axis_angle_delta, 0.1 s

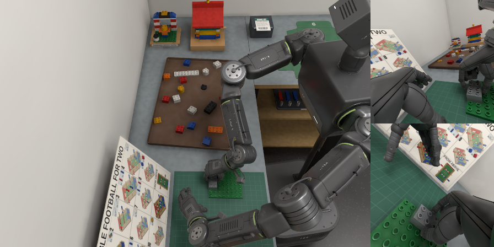R 490 107 22, 2 -1 -100, 98 -20 2, 15, tips 14 20 104, 14 58 105, 5 38 52, -9 36 47, -18 35 43. L 569 196 66, -28 -51 -81, -56 78 -30, 81, tips 13 10 103, 18 -89 104, 3 -90 105, -11 -90 102, -24 -88 86. Base. Camera 626 634 1093, -5 -61 -79, -99 14 -5

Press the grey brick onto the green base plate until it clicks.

right position: 0.0 -0.1 -0.7; rotation: -0.50 0.84 -0.21 0.4; gripper: 0.0; thumb: 0.2 2.4 -0.8; index: 0.2 -2.3 -0.8; middle: 0.0 0.0 0.0; ring: 0.0 0.0 0.0; little: 0.0 0.0 0.0
left position: 0.1 0.0 0.0; rotation: 0.29 0.95 -0.12 0.1; thumb: 0.0 0.0 0.0; index: 0.0 0.0 0.0
base: 0.0 0.0 0.0
